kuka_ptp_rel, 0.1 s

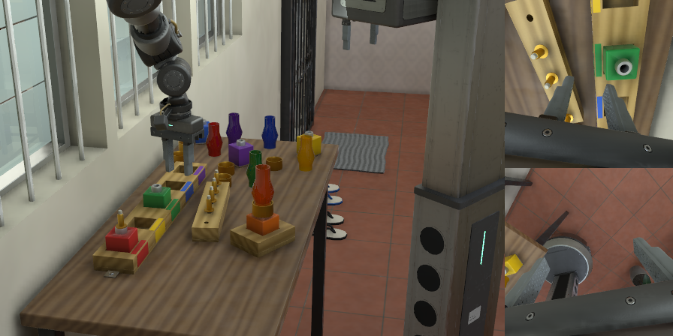R joints 91 46 -111 96 -70 -1 139, 515 -367 1057, 0 0 -100, 0 -100 0, 110. L joints 66 67 -112 111 -50 -23 57, 329 439 921, 0 0 -100, 94 33 0, 39. Torso joints 944. Base. Camera -908 1288 1511, 70 -61 -37, -65 -76 -1

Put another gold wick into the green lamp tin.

L: PTP_REL {A1 -1.33, A2 -0.99, A3 -0.53, A4 1.62, A5 0.67, A6 -2.52, A7 -1.53}
L: GRIP(32.0)
